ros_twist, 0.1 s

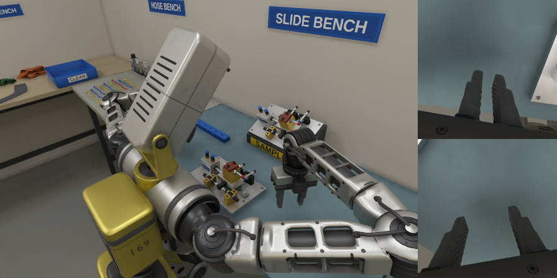R 340 -180 87, 0 0 -100, 85 -53 0, 50. L 298 293 100, -1 -1 -100, -5 -100 1, 14. Base. Camera -136 -461 659, 49 67 -55, 78 -62 -6

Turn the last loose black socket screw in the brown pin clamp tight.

right_twist: {linear: {x: 0.000, y: 0.000, z: 0.000}, angular: {x: 0.00, y: 0.00, z: 0.00}}
right_gripper: {position: 0.050}
left_twist: {linear: {x: 0.000, y: 0.121, z: -0.035}, angular: {x: -0.07, y: 0.00, z: 0.61}}
left_gripper: {position: 0.014}
cmd_vel: {linear: {x: 0.000, y: 0.000}, angular: {z: 0.00}}
